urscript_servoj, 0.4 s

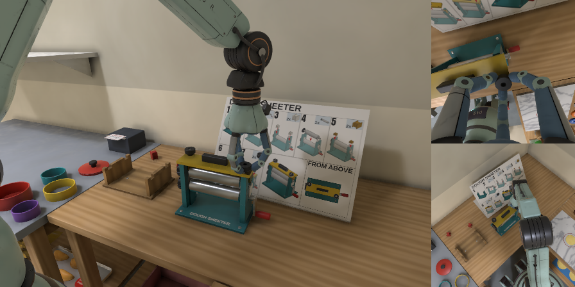R joints 36 18 103 6 52 97, 372 -274 172, -1 -1 -100, -72 -70 2, 24, tips 0 -19 146, 18 10 145, -18 10 146. Torso joints 243. Base. Camera -133 -422 448, 84 37 -39, 40 -92 -2
servoj([0.6201, 0.3082, 1.8016, 0.1001, 0.9004, 1.6952])
rq_move(212)
set_thumb([0.000, -0.019, 0.146])
set_index([0.018, 0.010, 0.145])
set_middle([-0.018, 0.010, 0.146])
set_torso([0.243])
set_base([0.000, 0.000, 0.0000])

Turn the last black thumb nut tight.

servoj([0.6173, 0.3093, 1.7987, 0.0898, 0.9035, 2.6142])
rq_move(208)
set_thumb([0.000, -0.022, 0.146])
set_index([0.020, 0.010, 0.146])
set_middle([-0.020, 0.011, 0.146])
set_base([0.000, 0.000, -0.0001])
